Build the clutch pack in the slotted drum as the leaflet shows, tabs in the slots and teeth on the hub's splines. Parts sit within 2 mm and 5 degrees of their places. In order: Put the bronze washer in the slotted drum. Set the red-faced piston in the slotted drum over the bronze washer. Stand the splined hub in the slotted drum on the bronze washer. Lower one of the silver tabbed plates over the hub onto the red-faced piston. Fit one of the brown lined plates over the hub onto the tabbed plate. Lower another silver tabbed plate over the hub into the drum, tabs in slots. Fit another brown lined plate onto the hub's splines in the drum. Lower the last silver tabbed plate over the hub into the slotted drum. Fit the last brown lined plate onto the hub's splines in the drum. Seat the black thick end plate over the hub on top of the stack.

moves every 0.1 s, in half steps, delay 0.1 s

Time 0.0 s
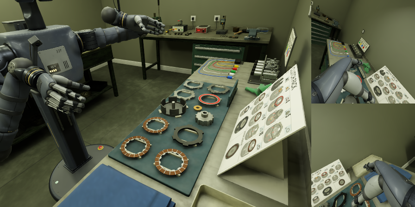C531 R444558361588545515523488403096t515488623i521606624m504606625r487607622l472604602e355605355 L497530459565536433429497429096t515512623i521394624m504394625r487393622l472396602e476542541

hold
B504500506
B515500521
B527501539
R512504499 L510504498 B534501548
L511504501 B531501544
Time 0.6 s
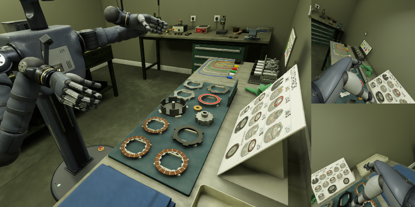C531 R462558365586545524532488406096t515488623i521606624m504606625r487607622l472604602e374605350 L505530468572536440437497423096t515512623i521394624m504394625r487393622l472396602e476542547

B521501529
hold
R484494501 L485494499
L490496497
hold
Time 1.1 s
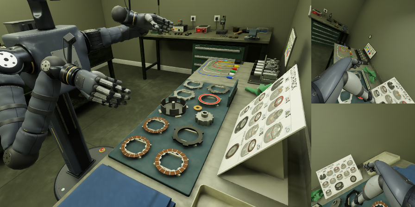C531 R471558367585545528537488408096t515488623i521606624m504606625r487607622l472604602e384605348 L509529472575536444441498420096t515512623i521394624m504394625r487393622l472396602e477542550

R507502499
hold
hold
hold
hold
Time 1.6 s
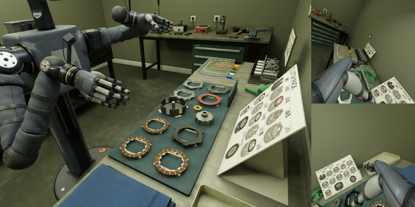C531 R472558367585545528536488408096t515488623i521606624m504606625r487607622l472604602e384605348 L509530472575536444441497420096t515512623i521394624m504394625r487393622l472396602e477542550

hold
hold
Li501500500r500505501
Lm501500500r500528499l501515506
Li502500500m502500500r501560478l505546502
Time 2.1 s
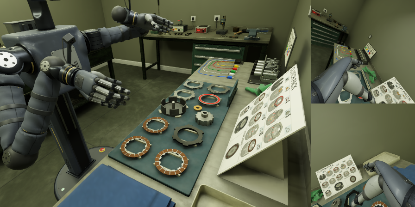C531 R472558367585545528537488408096t515488623i521606624m504606625r487607622l472604602e384605348 L509530472575536444441497420096t515512623i522395624m504394625r487402623l472399604e477542550

Lr502559452l507563478
Lr504535447l506548454
Ll503520459
Ll501501477
Ll501500495
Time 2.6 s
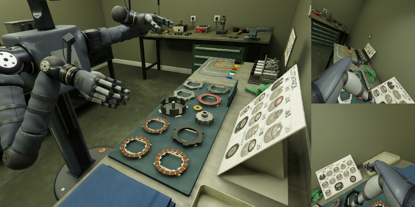C531 R472558367585545528537488408096t515488623i521606624m504606625r487607622l472604602e384605348 L510530472575536444441497420096t515512623i523394624m506394625r490460567l478462563e477542550

Ll501500498
Ri498500500m500487500r500495501 Ll501500498
Ri496500500m500461491r500472499l501485506 Ll500499498
Ri495500500m501443468r501440477l505454502
Rm502453454r502441452l507437478
Ri498500500m502477460r505466447l506452454
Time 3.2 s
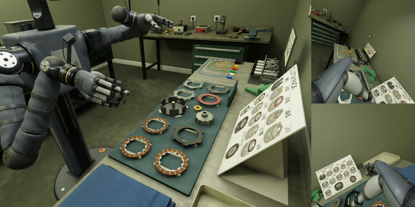C531 R472558367585545528537488408078t515488623i517605624m505556606r485559611l473572609e384605348 L510530472575536444441497420096t515512623i523394624m506394625r490460566l479461560e477542550

Rr503492467l504481457
Rm501499492r500499492
Rr500500498l501500495
R501502503499498502500t500506501i500494501r499500498l501500498 L502504496502502501500t500494501i501510501m500507500
R502510510495494506500t500512501i500489501 L509514491506508501500t500488501i501515501m500512500
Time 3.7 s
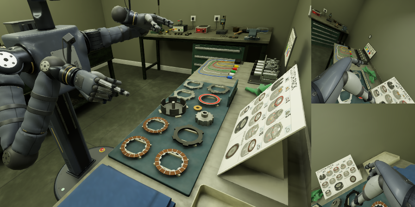C531 R472558367585545528537488408072t515488623i516605624m507544574r490540568l479538562e384605348 L510530472574536444440497420096t515512623i523395624m506394625r490460566l479461560e477542550

R503522517489488513500t500513501i500488501l500501498 L516526485513514500500t500488501i500514500m500512500
R508532526485482517500t500511498i499487493 L524540478521520501500t500487500i500511500m500512500
R509538533483478521500t500511492i500487487 L529548472525526503500t500488500i500511500m500512500
R509542536482478523500t500513484i500487483 L533552469525528503500t500488500i500506500m500512500
R509542536482478524500t500510485i501490489 L533552469525528503500t500494500i500505500m500505500
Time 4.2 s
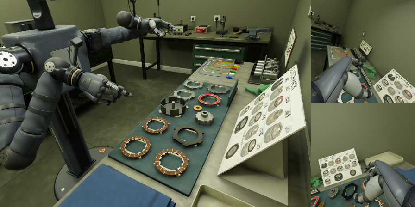C531 R473566374573560533552484416040t515508620i515582616m507543574r490540566l479539560e384603346 L515540466563547439427509432063t515493624i524417625m506414625r490460566l479461560e473546554

R510540534480478524500t501511490i501490495 L533550469526528501500t500496500m500504500
R512540535481478522500t501504496i501497499 L533550469526528501500t500496500i500504500r500500499l500500499
R511540537482476523500t501503498i501496499 L531552468525526503500t500499500i500501500
R511542537482476524500t500504499i500498500 L531552468525526503500t500495500i500503500m500503500
R511542537482478524500t500503500i500499500 L533552467525528503500t500501500i500499500m500501500e507502490
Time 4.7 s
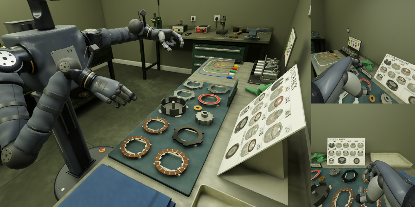C531 R475577383552578534570484430025t517519607i517573608m507543574r490540566l479539560e388600345 L522553458548562438414520453051t515486624i524421625m506419625r490460566l478461559e473549554

R511540537482478523500t500503499i500497499r500500499 L533550467525528503500t500501500r500500501
R510538534482478523500t500499500i500499500r500501500 L532550466526528501500
R510536529481478522500t500502499i500497499 L532552466526528501500
R508534524481478522500t500501500i500501500 L532550466525526503500
R507536521482478523500i500501500e526480501 L532550466525526503500
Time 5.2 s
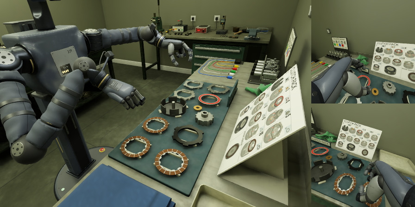C531 R477590392524593526587491451019t516522606i517569607m507543574r490541566l479539559e399596346 L532569449529579446404526486052t515487624i524420625m506420625r490460566l478461559e477551549

R507544523485480522500 L532550466526526501500
R508554524486482520500 L532552466526526501500
R507570523486482515500 L529550467525528503500
R507576519487484514500 L528548469525528503500
R504568511489488513500 L524540474526526501500
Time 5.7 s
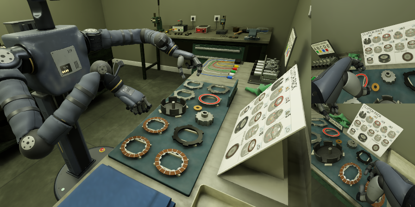C531 R478605398503599514595502468019t517523606i517570607m507543574r490541566l479539559e402596349 L540584440514591461404522517052t515487624i524420625m506420625r490460566l478461559e483552539

R500548504493492510500 L519536478526526501500
R499522502 L516534481526526501500e517490464
R500504500 L516542481523526502500e516496461
R500498500500500500500 L517560479520522501500e515510460
L517578479519518502500e514516458
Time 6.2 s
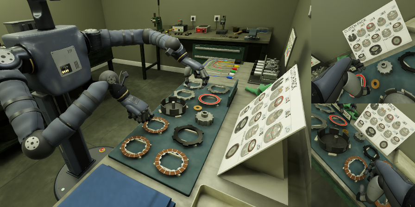C531 R478613399497599510596506473019t517523606i517570607m507543574r490541566l479539559e402596350 L544596435505598481411513544052t515487624i524420625m506420625r490460566l478461559e488552528

L515586483520520501500
L511578487520520501500
L503564495517518502500
L499542497511512501500
L498518499504506500500
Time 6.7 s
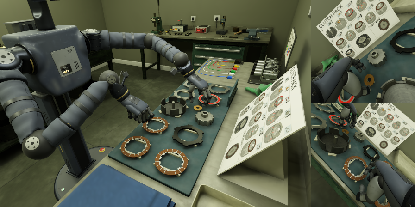C531 R479614399496599510596506473019t517523606i517570607m507543574r490541566l479539559e402597350 L547616432502600497420503560052t515487624i524420625m506420625r490460566l478461559e490557519

hold
hold
L502514501
L501528503500498500500
L499522502
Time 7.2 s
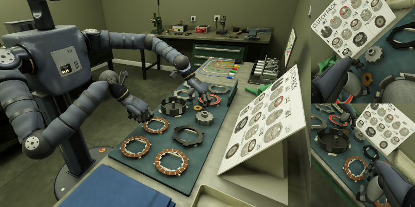C531 R478614399497599510596506473019t517523606i517570607m507543574r490541566l479539559e402597350 L547619432502600498421502561052t515487624i524420625m506420625r490460566l478461559e490559519

hold
L500500500
hold
Lt500496500i500504500m500504500
Lt500488500i500512500m500512500
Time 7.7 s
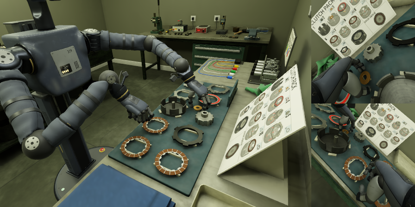C531 R478614399496599510596506473019t517523606i517570607m507543574r490541566l479539559e402597350 L547621432502600498421502561051t515486624i524421625m506421625r490460566l478461559e490559518

L500500500501502498500t500488500i500512500m501512500
Lt500489500i500511500m501511500
Lt500498499i500501499m500501499
Lt501490498i499503499m499503498r500499498l501499499
Lt502483496i498505498m499506497r500500497l501500497
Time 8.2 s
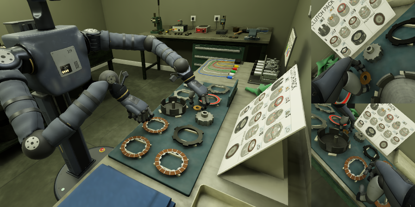C531 R478614399497599510596506473019t517523606i517570607m507543574r490541566l479539559e402597350 L547621432502600499421503561037t515480625i524429625m506429626r490460566l479461559e490559518

Lt502482496i499508498m500507497l501499497
L500496500t501482496i499510498m500509497r500500497
L498480499r500500497l501500498
L496460500499502502500r500500497l500500498
L483446503499512502500r500500497l500500498e501468516
